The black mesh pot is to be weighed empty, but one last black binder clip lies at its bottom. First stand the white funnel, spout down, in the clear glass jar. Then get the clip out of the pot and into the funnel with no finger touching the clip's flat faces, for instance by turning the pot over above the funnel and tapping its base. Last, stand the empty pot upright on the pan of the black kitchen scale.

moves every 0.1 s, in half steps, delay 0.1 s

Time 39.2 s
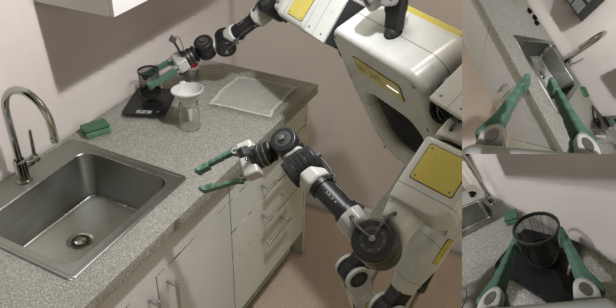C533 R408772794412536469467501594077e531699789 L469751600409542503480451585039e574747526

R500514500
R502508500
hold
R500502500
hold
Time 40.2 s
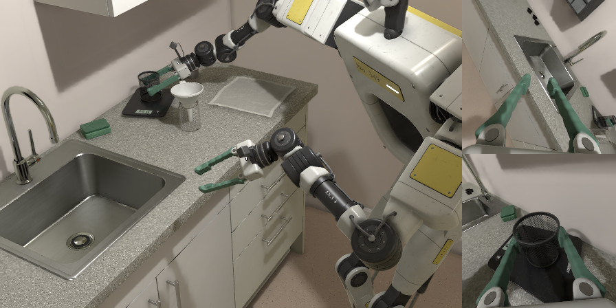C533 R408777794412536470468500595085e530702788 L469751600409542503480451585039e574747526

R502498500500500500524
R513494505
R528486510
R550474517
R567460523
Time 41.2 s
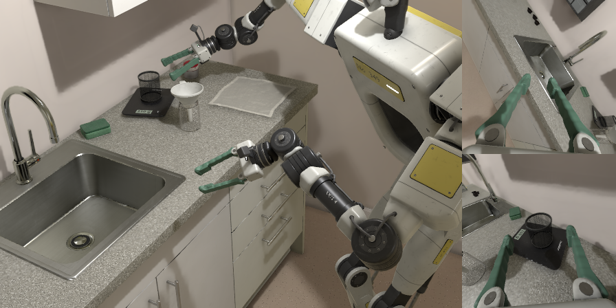C533 R430761801412536471468500595120e543680795 L469751600409542503480451585039e574747526

R523466507
R510484502
hold
hold
hold
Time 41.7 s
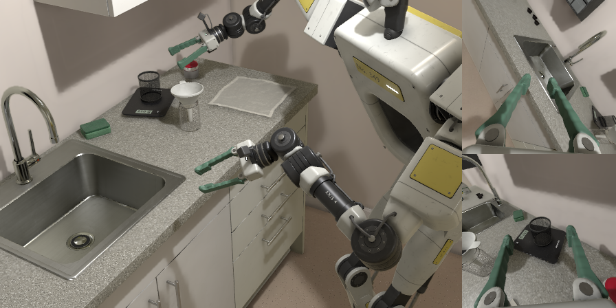C533 R436753803412536470468500595120e548672795 L469751600409542503480451585039e574747526

hold
hold
hold
hold
hold
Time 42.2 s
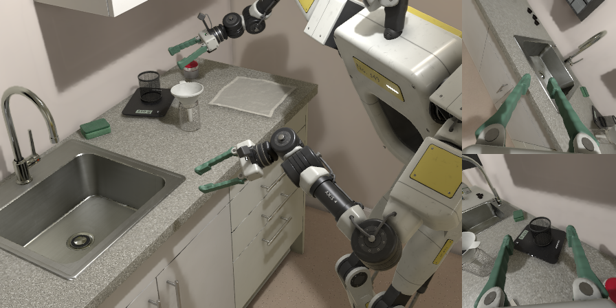C533 R436753803412536470468500595120e548672795 L469751600409542503480451585039e574747526

hold
hold
hold
hold
hold
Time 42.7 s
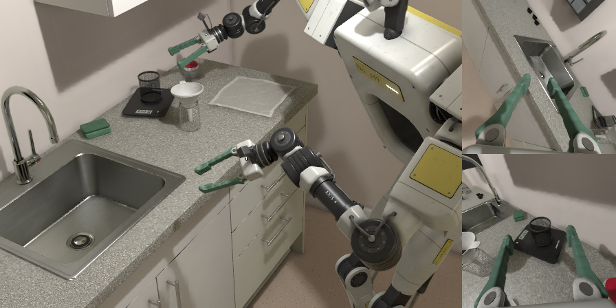C533 R436753803412536470468500595120e548672795 L469751600409542503480451585039e574747526

done
